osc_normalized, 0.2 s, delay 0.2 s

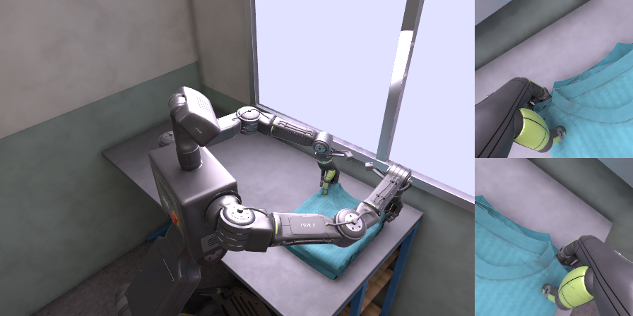R 608 -218 64, -49 1 -87, 85 23 -47, 19, tips 15 30 124, 21 64 125, 4 64 125, -13 64 122, -28 64 109. L 556 -20 68, -42 -27 -87, -84 -24 48, 20, tips 15 -30 124, 21 -65 125, 4 -65 125, -12 -63 121, -28 -66 110. Base. Camera -224 -801 1061, 36 72 -60, 87 -50 -7

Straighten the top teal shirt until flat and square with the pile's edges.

[0.000, 0.000, 0.000, 0.000, 0.000, 0.000, 0.48, 0.000, 0.000, 0.000, 0.000, 0.000, 0.000, 0.000, 0.010, 0.000, 0.000, 0.010, 0.000, 0.000, 0.014, 0.000, 0.005, 0.003, 0.003, 0.000, 0.000, 0.000, 0.48, -0.003, 0.011, -0.003, 0.000, 0.000, 0.000, 0.000, -0.009, 0.000, 0.000, -0.013, 0.001, 0.000, -0.009, 0.001, 0.000, 0.000, 0.000]
